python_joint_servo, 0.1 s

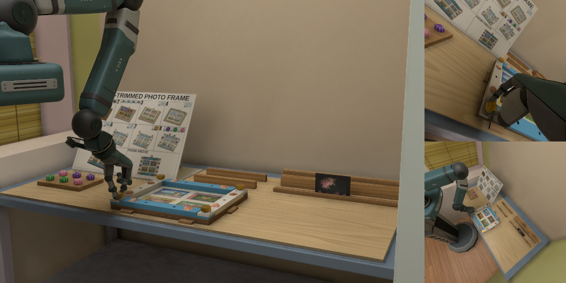R joints -15 73 137 -66 3, 339 91 854, -4 2 -100, 98 21 -4, 7, tips 7 31 123, 20 61 125, 7 44 65. Torso joints 845. Base. Camera -268 -1136 1259, 60 78 -19, 79 -61 -1
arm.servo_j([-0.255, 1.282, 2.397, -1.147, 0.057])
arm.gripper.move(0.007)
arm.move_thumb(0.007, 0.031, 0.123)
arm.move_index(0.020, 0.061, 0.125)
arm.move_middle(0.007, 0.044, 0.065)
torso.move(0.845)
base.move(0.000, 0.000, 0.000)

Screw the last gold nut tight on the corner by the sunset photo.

arm.servo_j([-0.222, 1.327, 2.401, -1.224, 0.348])
arm.gripper.move(0.000)
arm.move_thumb(0.022, 0.058, 0.113)
arm.move_index(0.020, 0.036, 0.113)
arm.move_middle(0.007, 0.045, 0.063)
